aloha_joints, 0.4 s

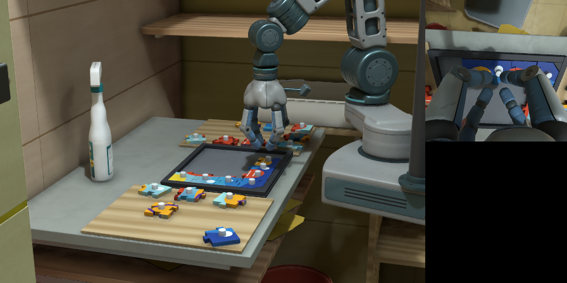R joints 46 -94 0 133 0 47 -17, 357 76 87, 0 0 -100, 44 90 0, 24, tips 0 -21 157, 22 0 157, 0 22 157, -21 0 157. Torso joints 548. Base. Camera -466 1528 614, 53 -79 -30, -83 -55 -2
[0.811, -1.638, -0.008, 2.327, 0.006, 0.824, -0.289, 0.15, 0.000, -0.021, 0.157, 0.022, 0.000, 0.157, 0.000, 0.022, 0.157, -0.021, 0.000, 0.157, 0.548, 0.000, 0.000, 0.000]

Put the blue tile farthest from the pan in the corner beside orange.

[0.592, -1.737, 0.107, 2.180, -0.001, 0.858, -0.123, 0.15, 0.000, -0.022, 0.157, 0.022, 0.000, 0.157, 0.000, 0.022, 0.157, -0.021, 0.000, 0.157, 0.550, 0.000, 0.000, 0.000]
